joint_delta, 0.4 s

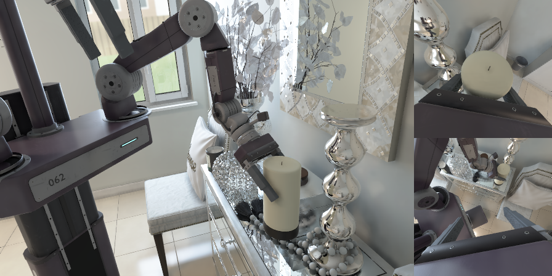R joints -27 -15 100 15 82 128, 272 -8 655, 9 32 -94, 98 -21 2, 110. L joints 21 54 121 136 46 4, 533 228 283, 71 -26 -65, -34 -94 1, 87. Torso joints 915. Camera 698 -363 672, -50 78 -37, 86 51 -10

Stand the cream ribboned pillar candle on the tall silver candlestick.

R500497503500499500500 L522304515306404718485
